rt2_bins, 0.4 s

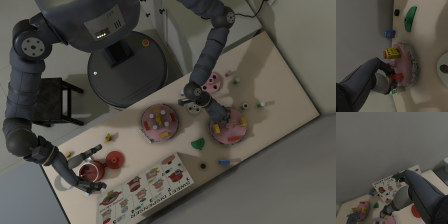R 517 -247 411, 30 79 -54, 87 -45 -18, 96, tips 15 -12 123, 21 106 124, 4 106 125, -13 107 122, -28 104 102. L 584 254 67, 21 70 -68, -96 28 -2, 11, tips 14 -33 124, 23 -60 125, 6 -60 125, -10 -43 55, -22 -42 50. Camera 571 -38 1201, -11 7 -99, 53 85 0

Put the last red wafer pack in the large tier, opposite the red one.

0 128 128 128 128 128 128 0 128 128 128 128 128 128 128 128 128 128 128 128 128 128 128 128 128 128 128 128 128 203 128 135 129 128 123 128 128 122 129 128 128 128 128 128 128
